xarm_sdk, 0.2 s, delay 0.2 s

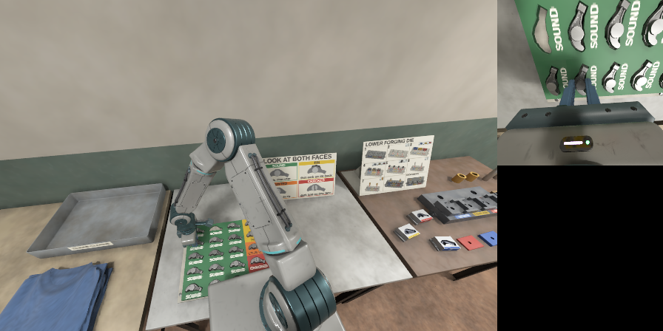R 379 279 29, -1 0 -100, -100 7 0, 19. Base. Camera 4 130 787, 71 -18 -68, -24 -97 0
arm.set_servo_cartesian([379.2, 278.9, 28.8, 179.7, -0.3, -94.0])
arm.set_gripper_position(149)
base.move(0.0, 0.0, 0.0)

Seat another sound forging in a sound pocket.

arm.set_servo_cartesian([379.5, 279.3, 28.1, 179.8, -0.2, -94.0])
arm.set_gripper_position(265)
